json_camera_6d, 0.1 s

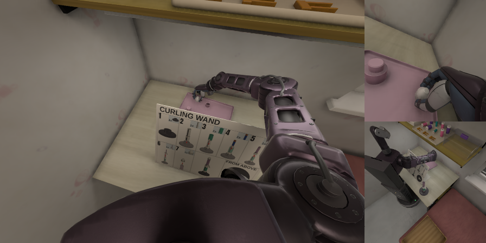R 93 -141 749, -14 62 77, -73 -59 34, 25, tips 13 19 105, 20 56 105, 5 57 106, -9 34 56, -18 33 50. Base. Camera 1360, 0 -50 -87
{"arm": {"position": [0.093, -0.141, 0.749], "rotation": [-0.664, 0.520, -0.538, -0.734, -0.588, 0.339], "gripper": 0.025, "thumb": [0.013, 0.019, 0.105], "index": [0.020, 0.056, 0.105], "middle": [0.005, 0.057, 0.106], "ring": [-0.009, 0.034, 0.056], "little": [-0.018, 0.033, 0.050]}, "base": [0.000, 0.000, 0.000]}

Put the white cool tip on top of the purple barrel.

{"arm": {"position": [0.093, -0.141, 0.749], "rotation": [-0.664, 0.519, -0.538, -0.734, -0.588, 0.339], "gripper": 0.024, "thumb": [0.013, 0.018, 0.105], "index": [0.020, 0.051, 0.105], "middle": [0.005, 0.057, 0.105], "ring": [-0.009, 0.034, 0.056], "little": [-0.018, 0.033, 0.050]}, "base": [0.000, 0.000, 0.000]}
